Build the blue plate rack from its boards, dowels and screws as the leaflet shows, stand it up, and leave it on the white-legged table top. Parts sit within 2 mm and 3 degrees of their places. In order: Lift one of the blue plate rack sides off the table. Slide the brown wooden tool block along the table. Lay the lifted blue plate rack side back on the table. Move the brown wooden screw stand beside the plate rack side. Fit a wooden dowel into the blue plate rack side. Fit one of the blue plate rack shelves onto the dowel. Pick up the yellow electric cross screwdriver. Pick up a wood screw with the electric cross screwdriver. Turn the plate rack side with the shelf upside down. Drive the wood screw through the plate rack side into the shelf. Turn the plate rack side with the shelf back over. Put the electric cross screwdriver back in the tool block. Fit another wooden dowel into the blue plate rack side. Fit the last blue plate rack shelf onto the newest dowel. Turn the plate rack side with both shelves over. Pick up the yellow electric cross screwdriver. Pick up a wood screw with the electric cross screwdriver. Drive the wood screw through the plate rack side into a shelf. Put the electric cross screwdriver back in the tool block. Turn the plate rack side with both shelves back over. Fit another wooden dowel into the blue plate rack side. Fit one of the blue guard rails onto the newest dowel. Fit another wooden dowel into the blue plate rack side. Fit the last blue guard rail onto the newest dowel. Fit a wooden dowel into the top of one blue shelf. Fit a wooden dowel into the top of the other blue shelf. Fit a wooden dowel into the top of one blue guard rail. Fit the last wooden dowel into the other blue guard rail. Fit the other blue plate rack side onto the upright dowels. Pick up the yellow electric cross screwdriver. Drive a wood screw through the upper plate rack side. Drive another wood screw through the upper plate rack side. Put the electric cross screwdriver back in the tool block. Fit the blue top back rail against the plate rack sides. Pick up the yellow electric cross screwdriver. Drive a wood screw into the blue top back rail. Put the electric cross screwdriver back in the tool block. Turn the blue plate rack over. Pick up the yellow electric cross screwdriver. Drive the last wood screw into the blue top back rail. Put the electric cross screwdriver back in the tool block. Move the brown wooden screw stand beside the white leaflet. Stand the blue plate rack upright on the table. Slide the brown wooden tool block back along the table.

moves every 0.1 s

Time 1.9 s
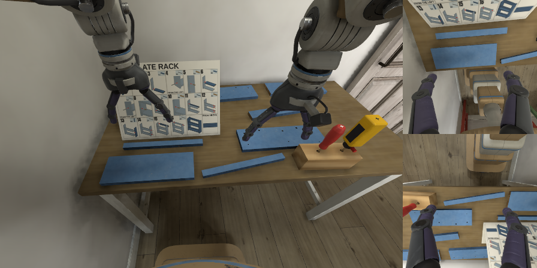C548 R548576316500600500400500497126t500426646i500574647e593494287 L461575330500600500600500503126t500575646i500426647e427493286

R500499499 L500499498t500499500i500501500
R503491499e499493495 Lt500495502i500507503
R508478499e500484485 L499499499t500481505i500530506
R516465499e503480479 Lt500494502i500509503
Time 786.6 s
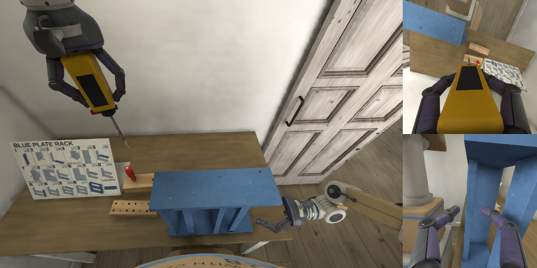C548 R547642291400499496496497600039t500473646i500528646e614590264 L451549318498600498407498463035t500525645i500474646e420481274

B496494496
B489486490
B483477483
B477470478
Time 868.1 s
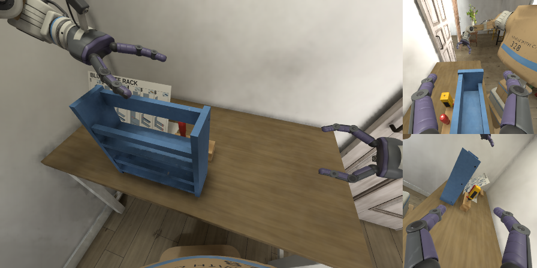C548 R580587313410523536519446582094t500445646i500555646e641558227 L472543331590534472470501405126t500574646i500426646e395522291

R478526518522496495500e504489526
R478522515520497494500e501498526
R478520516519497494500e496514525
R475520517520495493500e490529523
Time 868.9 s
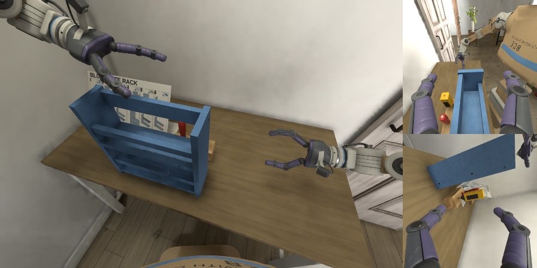C548 R555607329407521531489405529094t500445646i500555646e634572250 L472543331590534472470501405126t500574646i500426646e395522291

R450524522534486482500
R451524521535485480500
R453523520536483479500
R459522519535482478500
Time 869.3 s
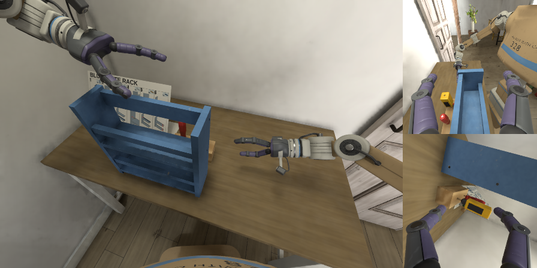C548 R534619338408533522462412472094t500445646i500555646e621579269 L472543331590534472470501405126t500574646i500426646e395522291

R463522518535482477500
R470520516533482478500
R475519516532481478500
R481519517530480477500
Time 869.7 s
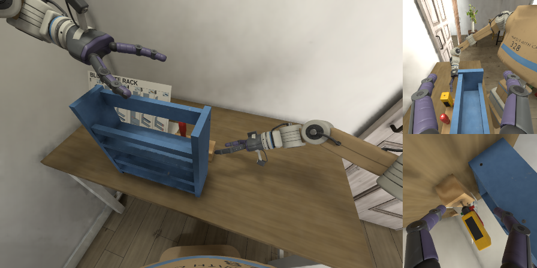C548 R523628345415549517454446429094t500445646i500555646e609575285 L472543331590534472470501405126t500574646i500426646e395522290

R486518518530480476500
R491515517527481478500
R495512515522484481500
R498507510515489486500
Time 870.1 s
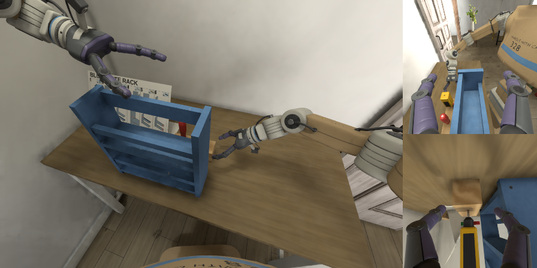C548 R519636353430569518471495405094t500445646i500555646e598569295 L472543331590534472470501405126t500574646i500426646e395522290

R499502504507495493500
R501500500502499498500
R501499498
hold
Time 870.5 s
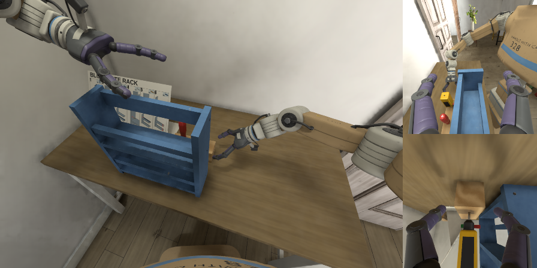C548 R519637354432570519473500404094t500445646i500555646e596568296 L472543331590534472470501405126t500574646i500426646e395522290

R496502499
R488510502
R483515503
R483515503
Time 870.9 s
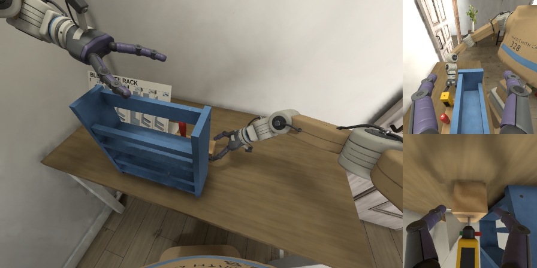C548 R514642356432570519473500404094t500445646i500555646e590570297 L472543331590534472470501405126t500574646i500426646e395522290

R487513503500500499500
R489511501
R493506500
R497502499
